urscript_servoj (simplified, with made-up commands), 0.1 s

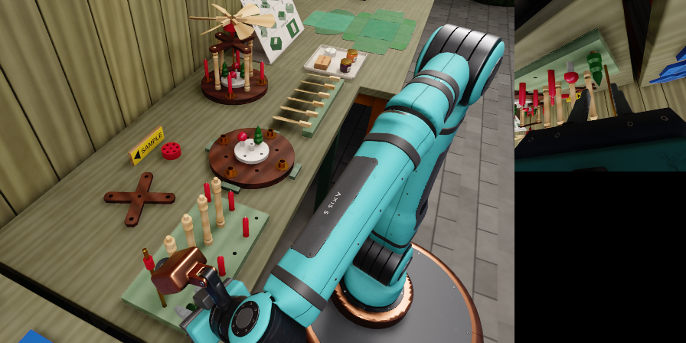R joints -91 -3 118 -55 74 110, 231 532 107, 79 2 -61, -2 100 0, 37. Camera -76 694 742, 49 -54 -68, -75 -67 0
servoj([-1.5819, -0.0601, 2.0660, -0.9622, 1.2982, 1.9171])
rq_move(168)

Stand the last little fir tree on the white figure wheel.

servoj([-1.5816, -0.0427, 2.0979, -0.9744, 1.2701, 1.9592])
